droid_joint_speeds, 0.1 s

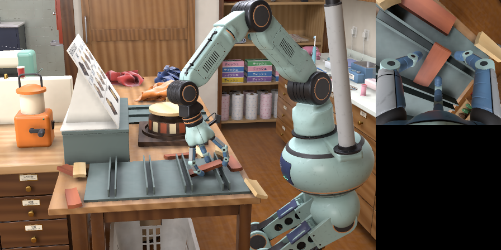R joints -34 31 93 3 66 -67, 336 281 44, -35 -6 -94, -16 99 0, 72, tips 0 -44 147, 38 22 146, -38 22 147. Torso joints 180. Base. Camera 464 1737 633, -4 -95 -30, -100 4 0

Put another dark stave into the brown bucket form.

[0.00, 0.01, 0.02, 0.00, -0.04, 0.00, 0.49, 0.000, 0.000, 0.000, 0.000, 0.000, 0.000, 0.000, 0.000, 0.000, 0.000, 0.000, 0.000, 0.00]
